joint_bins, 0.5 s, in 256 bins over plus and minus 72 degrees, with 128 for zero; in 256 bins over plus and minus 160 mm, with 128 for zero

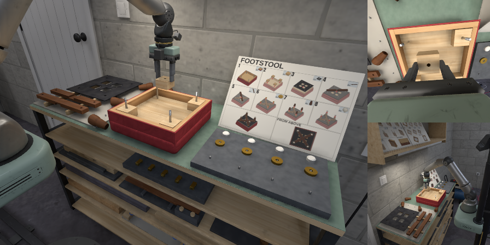R joints 5 34 -16 90 10 58 -24, 580 -156 190, 0 0 -100, 0 -100 0, 55. Torso joints 511. Base. Camera -92 -617 457, 76 42 -51, 49 -87 2

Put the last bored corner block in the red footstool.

117 135 130 115 127 134 144 105 128 128 128 128
